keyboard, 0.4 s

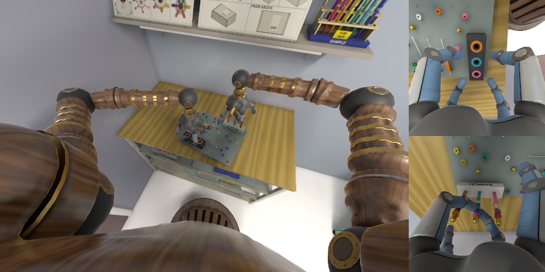R 203 660 559, 13 99 3, -27 0 96, 6, tips 0 -12 162, 116 0 176, 0 13 162, -116 0 177. L -69 682 444, 0 100 0, 27 0 -96, 87, tips 0 54 179, 53 0 178, 0 -53 179, -53 0 179. Base. Camera 1619, 0 84 54, 100 0 0

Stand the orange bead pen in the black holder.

R> d21 r3 w2 x6
